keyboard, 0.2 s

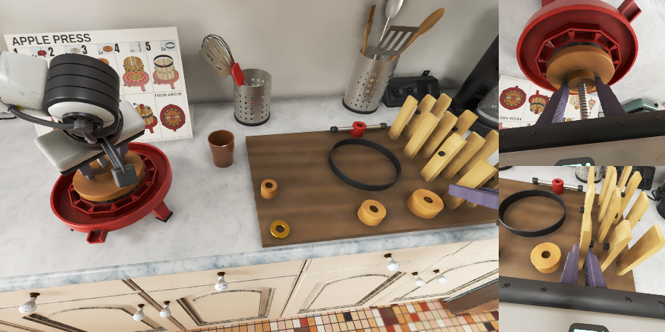R 453 394 303, -9 61 78, 99 0 11, 11. L -291 333 323, -45 81 38, -65 -1 -76, 52. Base. Head 1 46. Camera 457, 0 72 69, 100 0 0

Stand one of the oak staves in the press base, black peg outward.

R> x11 L> d1 f3 z21
